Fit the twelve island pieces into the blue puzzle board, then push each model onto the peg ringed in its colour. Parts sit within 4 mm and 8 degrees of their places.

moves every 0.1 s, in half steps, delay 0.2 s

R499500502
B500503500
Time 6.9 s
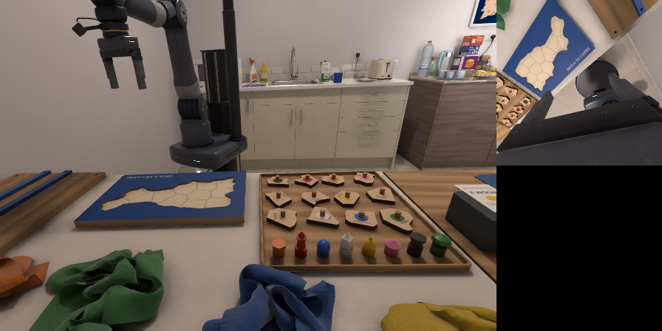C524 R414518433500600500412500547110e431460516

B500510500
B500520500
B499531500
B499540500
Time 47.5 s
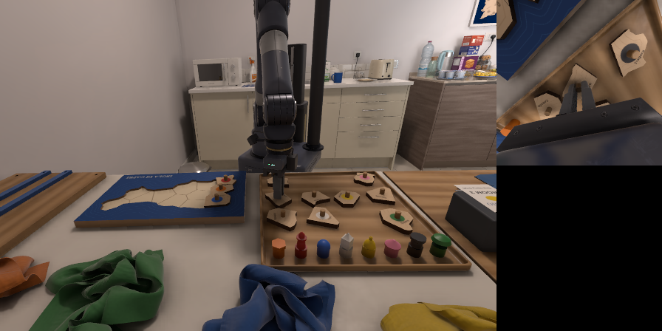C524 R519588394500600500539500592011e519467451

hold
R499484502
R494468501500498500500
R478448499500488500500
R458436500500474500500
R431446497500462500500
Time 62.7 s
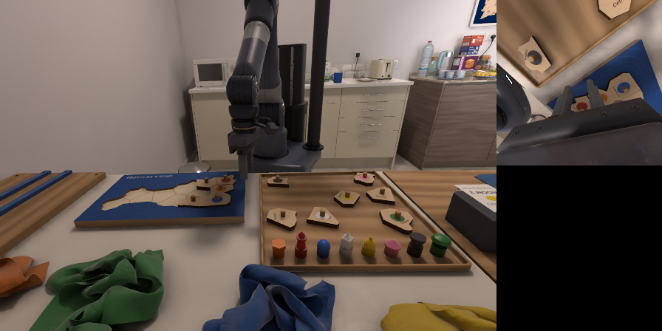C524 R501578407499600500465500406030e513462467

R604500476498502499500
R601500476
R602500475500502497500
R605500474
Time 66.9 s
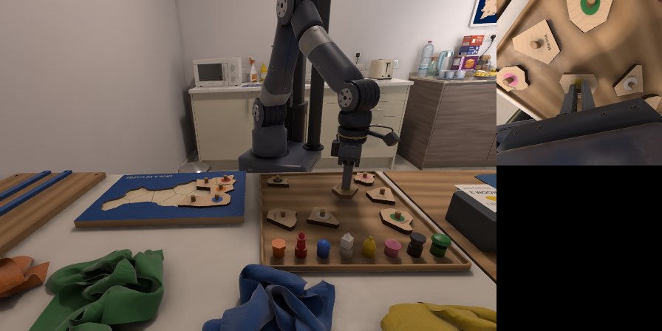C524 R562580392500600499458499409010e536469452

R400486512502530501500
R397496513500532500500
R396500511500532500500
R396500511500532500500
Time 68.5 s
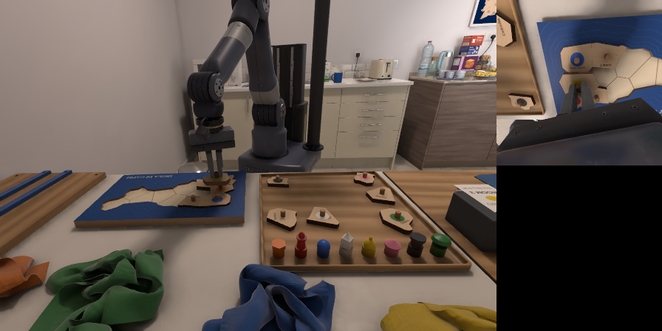C524 R474575400501600500402501478010e505465461

R463526503
R486522502
R497512500500500500500
hold
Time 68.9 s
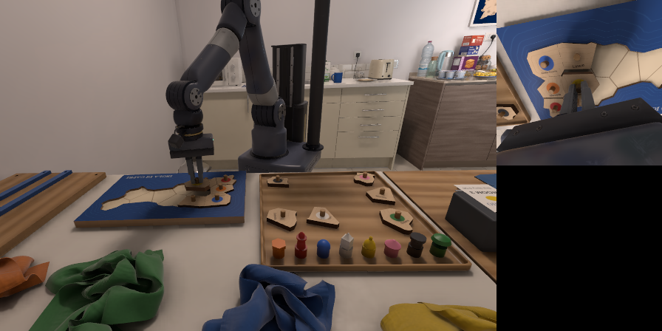C524 R463580401500600500401500486010e498467457

hold
hold
hold
R502500501
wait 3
R502502501
R500506503
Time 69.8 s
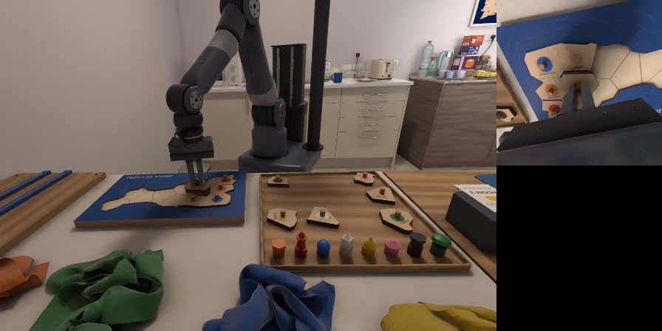C524 R463581401500600500401500486010e497468456

R499510502
R500510500
R502510501
R502508501
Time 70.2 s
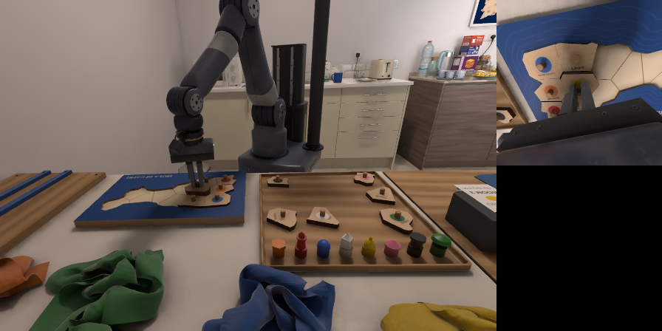C524 R463583401500600500401500486010e497468456

R500508500
R502508501
R502506501
hold
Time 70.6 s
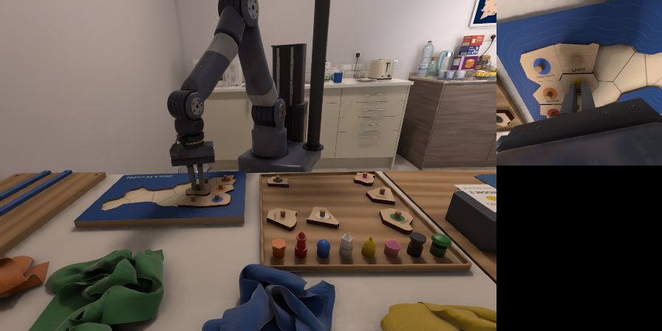C524 R463585401500600500401500486010e496469454

R500500500500500500511
hold
R500500503
hold
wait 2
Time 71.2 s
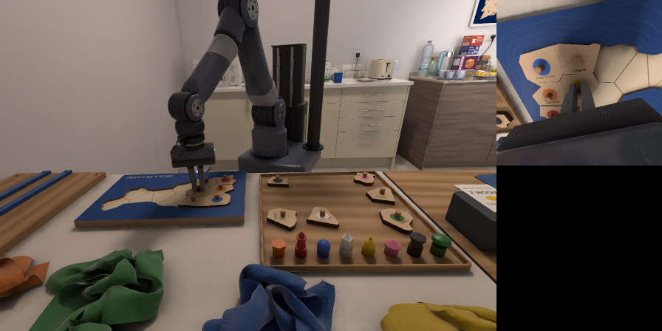C524 R463586401500600500401500486010e496469454

hold
hold
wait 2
R500484500500500500509
R503468500
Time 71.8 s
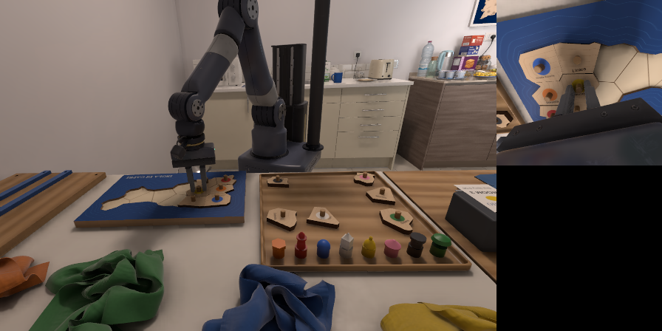C524 R463586401500600500401500486021e496469454

R520462490
R542466479
R569478466
R586486456
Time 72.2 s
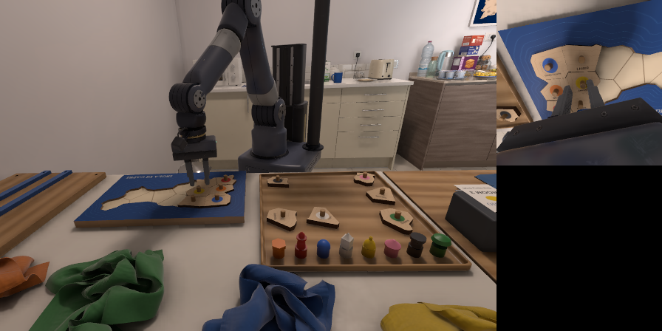C524 R466579399500600500401500486030e498468456

R595492450
R596496448498502499500
R597500451
R597500451
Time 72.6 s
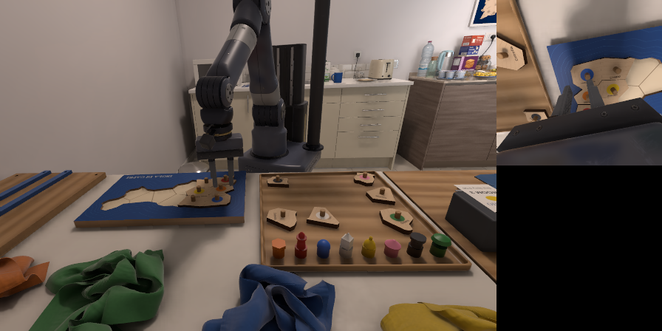C524 R485577390499600500401499486030e506467454

R596502448
R592508450
R581512459
R566516466500502500500
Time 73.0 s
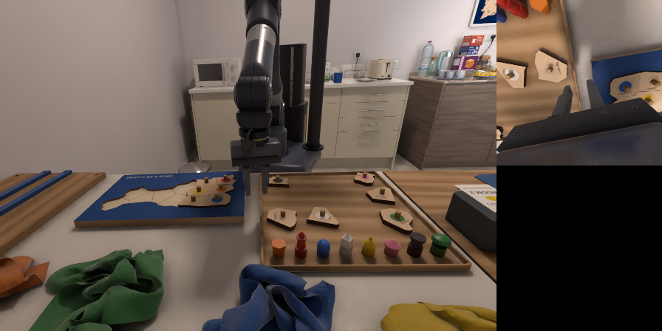C524 R507577379500600500401500487030e513469448

R542518479
R520518490
hold
R500502500
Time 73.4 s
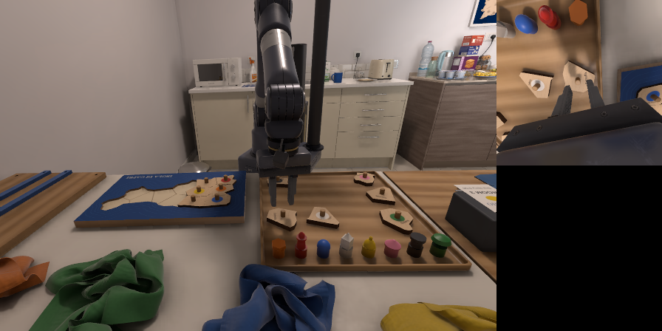C524 R520581372499600500401499488030e519473441

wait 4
R498498503
hold
R498498503
hold
hold
